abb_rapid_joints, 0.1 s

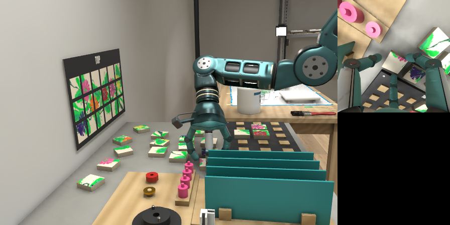R joints 11 25 70 39 -105 80, 503 -15 26, 0 0 -100, 9 -100 0, 64, tips 0 -40 152, 35 20 152, -35 20 152. Torso joints 789. Base. Camera 457 713 366, 19 -94 -27, -98 -19 -5
MoveAbsJ [11.2,24.8,70.3,39.5,-104.5,80.5], vmax, fine, tool0;
g_MoveTo 63.6;
Set_thumb [0.0,-40.2,152.0];
Set_index [34.8,20.1,152.2];
Set_middle [-34.6,20.0,152.5];
Set_torso [789.4];
Set_base [0.0,0.0,0.0];

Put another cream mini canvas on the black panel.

MoveAbsJ [11.2,24.9,68.4,39.2,-103.1,79.3], vmax, fine, tool0;
g_MoveTo 63.9;
Set_thumb [0.0,-40.4,152.0];
Set_index [34.4,20.3,152.2];
Set_middle [-34.9,20.0,152.4];
